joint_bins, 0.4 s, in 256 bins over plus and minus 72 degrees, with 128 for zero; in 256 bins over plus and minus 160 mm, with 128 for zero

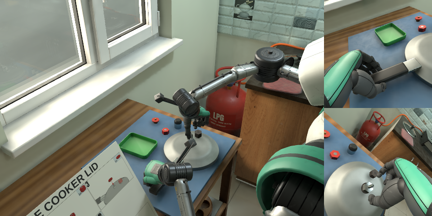R joints 103 12 -98 86 76 -115 148, 499 -48 114, 0 0 -100, 22 -98 0, 30, tips 15 15 124, 15 78 125, 6 43 74, -10 41 66, -21 39 60. L joints 13 40 -17 128 30 -70 53, 476 145 45, 8 -40 -91, -99 -12 -4, 26, tips 15 -25 124, 21 -66 125, 4 -66 125, -12 -66 122, -28 -65 109. Torso joints 231. Base. Camera -2 690 819, 54 -62 -56, -76 -64 -3

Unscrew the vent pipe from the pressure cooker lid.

131 123 117 121 137 136 136 61 128 132 128 128 125 128 128 128 128 128 128 128 128 128 128 128 128 128 128 128 128 128 29 128 128 128 128 128 128 128 128 128 128 128 128 128 128 128 127 128 128 128
